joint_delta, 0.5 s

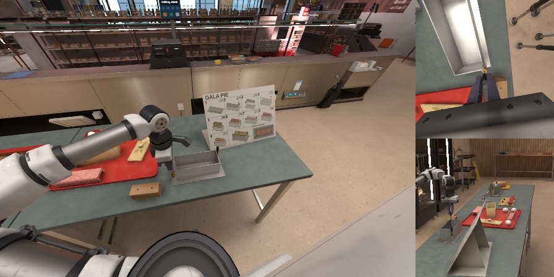R joints -65 104 82 129 74 87 36, 605 -13 985, 0 -1 -100, -98 18 0, 12. Torso joints 642. Base. Camera 247 -31 1439, 67 -27 -69, -37 -93 0

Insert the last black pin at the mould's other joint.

R503484537510536479494497 B500500500
